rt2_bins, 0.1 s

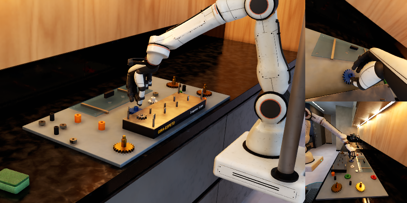R 627 33 76, 0 0 -100, 87 -49 0, 27, tips 21 42 177, 34 90 178, 9 90 178, -14 57 94, -30 56 85. Base. Camera -362 1471 736, 50 -79 -36, -83 -55 5

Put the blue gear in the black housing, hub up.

0 128 128 122 128 128 128 205 128 128 128 128 128 128 128 128 128 128 128 128 128 128 128 128 128 128
